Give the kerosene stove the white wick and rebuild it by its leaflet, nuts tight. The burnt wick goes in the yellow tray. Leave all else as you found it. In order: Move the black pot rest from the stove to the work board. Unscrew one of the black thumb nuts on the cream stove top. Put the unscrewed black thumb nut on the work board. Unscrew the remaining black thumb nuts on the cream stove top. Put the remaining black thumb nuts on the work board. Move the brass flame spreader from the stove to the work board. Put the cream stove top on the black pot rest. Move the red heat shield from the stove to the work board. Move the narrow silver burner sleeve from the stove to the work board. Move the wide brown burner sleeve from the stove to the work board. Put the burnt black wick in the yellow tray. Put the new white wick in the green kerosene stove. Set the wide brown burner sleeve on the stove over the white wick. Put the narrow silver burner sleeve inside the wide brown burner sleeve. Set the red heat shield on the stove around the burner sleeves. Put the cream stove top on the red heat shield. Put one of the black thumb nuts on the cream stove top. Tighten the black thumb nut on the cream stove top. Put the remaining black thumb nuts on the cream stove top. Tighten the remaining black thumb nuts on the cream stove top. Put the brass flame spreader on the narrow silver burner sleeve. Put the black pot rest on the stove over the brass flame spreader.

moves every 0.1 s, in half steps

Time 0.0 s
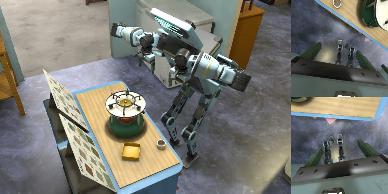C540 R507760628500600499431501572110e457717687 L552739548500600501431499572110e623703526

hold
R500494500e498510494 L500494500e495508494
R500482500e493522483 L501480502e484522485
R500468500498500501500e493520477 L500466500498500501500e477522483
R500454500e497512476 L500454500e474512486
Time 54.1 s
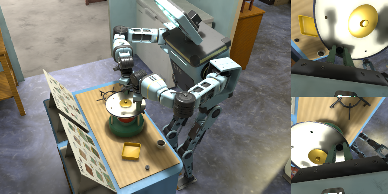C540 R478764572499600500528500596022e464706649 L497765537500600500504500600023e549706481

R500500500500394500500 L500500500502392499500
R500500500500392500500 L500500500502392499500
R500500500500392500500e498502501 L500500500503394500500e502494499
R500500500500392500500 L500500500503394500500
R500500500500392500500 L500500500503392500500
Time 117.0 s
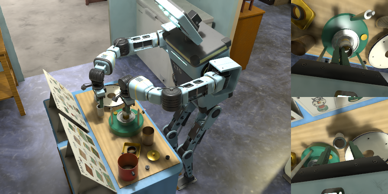C540 R435784567499600500456500590059e466722638 L480779544501600498454503589005e536710496

L492498507482500492500
L491498508478500490500
L491498508477500489500
L492500507481500490500
L495504504488500492500
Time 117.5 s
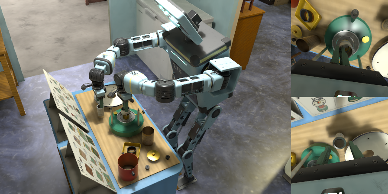C540 R435784568499600500456500590059e466722638 L478778546511597480455523586005e529708508

L498508501495500497500
L500512500
L500512500
L502508499
L502506496
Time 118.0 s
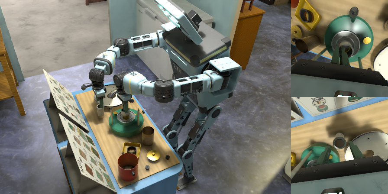C540 R435784567499600500456500590059e466722638 L478781546511597478455524586005e528709510

L503504495
L503504495501500502500
L503502495505500503500
L503500495512500505500
L502500493514500507500
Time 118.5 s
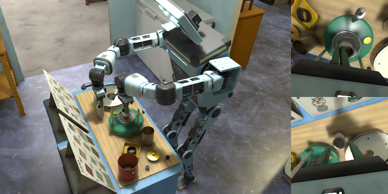C540 R435784568499600500456500590059e466722638 L478782545508599485455517587005e530710506

L502500493515500508500
L503500495514500507500e519498470
L503502495511500506500
L502502496510500505500
L502502496508500503500
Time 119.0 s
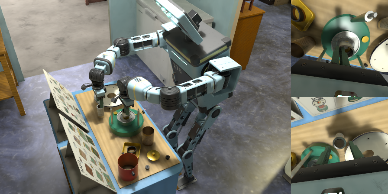C540 R435784568499600500456500590059e467722638 L479782544502600497454504589005e535711498

hold
L500500500
hold
hold
L500500500500500500510
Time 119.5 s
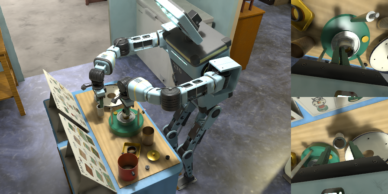C540 R435784567499600500456500590059e467722638 L479782544502600498454503589006e536711497

L500500500500500500507
hold
hold
hold
hold
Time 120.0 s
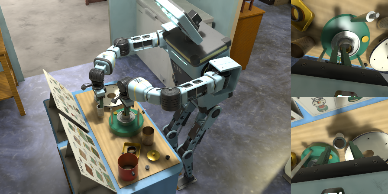C540 R435784567499600500456500590059e467722638 L479782544502600498454503589012e536711497

L505488496
L512474489500500500540
L523452477500500500540
L536438466500500500540
L545428458501500502540
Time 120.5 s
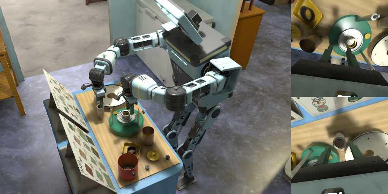C540 R435784567499600500456500590059e467722638 L485771538501600498454503589052e541705491

L551430452501500502537
L559442446
L563458442e567476446
L565486440502500499500e571488448
L562512443
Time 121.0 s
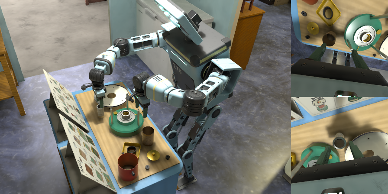C540 R435784568499600500456500590059e466722638 L502760523500600499454501589082e558698476

L551542452
L541570464502502499500
L527582476
L518578484
L511560491e506524495
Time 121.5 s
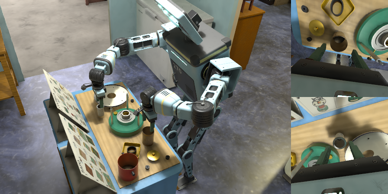C540 R435784567499600500456500590059e466722638 L511779515501600500455500589082e569708469

L505538496e502512499
L502518499
hold
hold
hold
L498508501501500502500
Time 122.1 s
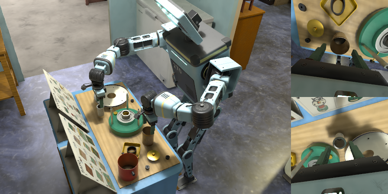C540 R435784567499600500456500590059e467722638 L511782515501600500455500589082e569710468

L500518503
L501534502
L500540500
L500532500
L500518500
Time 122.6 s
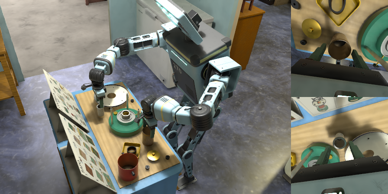C540 R435784567499600500456500590059e466722638 L511790515500600500455500589082e568714469

hold
L500502500
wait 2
L500500500500500500460
L500500500500500500460
L500500500500500500460
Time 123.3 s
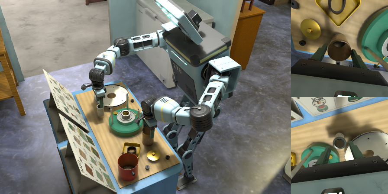C540 R435784567499600500456500590059e466722638 L511791515500600500455500589068e568714469

L500500500500500500460
L500500500500500500490
L500500500500500500490
L500496500500500500490
L500490500
L500476500
L498460501
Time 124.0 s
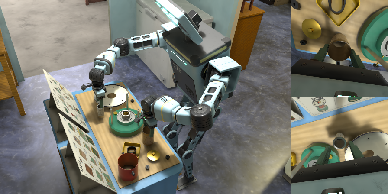C540 R435784567499600500456500590059e466722638 L511789515500600500455500589067e569713469

L495440504
L491422508e495456504
L486406515
L482398519
L479394521
